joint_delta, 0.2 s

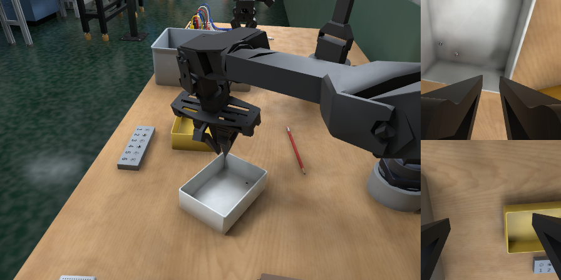R joints 41 -1 97 1 84 39, 323 -237 196, -1 1 -100, -4 100 1, 66. L joints 52 35 67 17 75 -66, 336 19 80, -19 -21 -96, 91 -42 -8, 14. Camera 307 466 427, 9 -80 -59, -99 -13 2

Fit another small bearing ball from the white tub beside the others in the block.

L518475539488504471499
